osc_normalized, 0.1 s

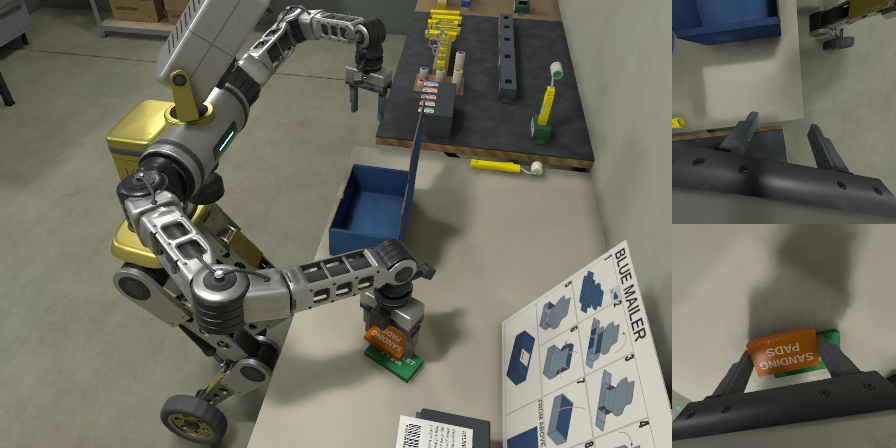R 519 -251 805, 2 0 -100, 90 -43 2, 83. L 349 354 941, 0 0 -100, -94 33 0, 70. Base. Camera 580 -881 1658, -19 72 -66, 97 24 -1

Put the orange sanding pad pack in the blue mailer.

[0.000, 0.000, 0.000, 0.001, 0.002, -0.004, -0.44, 0.000, 0.000, 0.000, 0.000, 0.000, 0.000, -0.27, 0.000, 0.000, 0.000]
